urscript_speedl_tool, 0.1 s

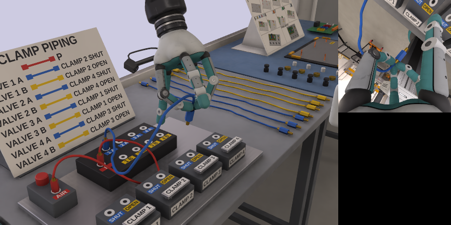R 46 319 650, 27 82 -50, 89 -1 47, 2, tips 0 -11 134, 99 -32 140, 6 6 134, -6 4 135, -89 -29 145. Base. Camera 558, 0 45 89, 100 1 0

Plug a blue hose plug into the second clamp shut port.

speedl(in_tool([-0.091, -0.127, 0.033, 0.64, -0.13, 0.93]), a=5)
rq_move(255)
set_thumb([0.000, 0.000, 0.000])
set_index([0.000, 0.000, 0.000])
set_middle([0.000, 0.000, 0.000])
set_ring([0.000, 0.000, 0.000])
set_little([0.000, 0.000, 0.000])
set_base([0.000, 0.000, 0.00])
